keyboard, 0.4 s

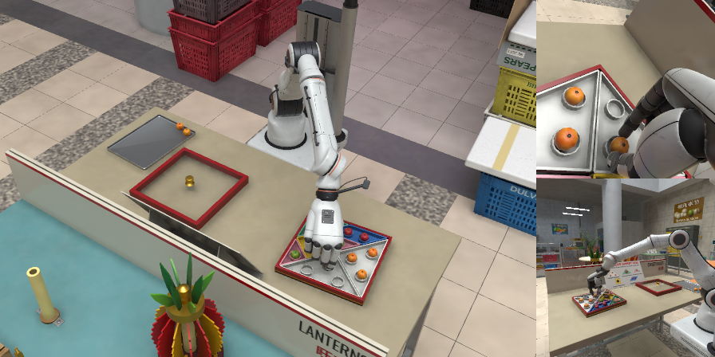R 211 1306 1131, 0 100 0, -7 0 -100, 10, tips 22 43 177, 22 88 178, 9 62 100, -14 58 89, -30 56 80. Base. Camera 1348, 2 66 75, 100 -2 0

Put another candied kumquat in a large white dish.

> a1 e1 x3 thumb 0 -3 1 index 0 2 1 little 0 0 1
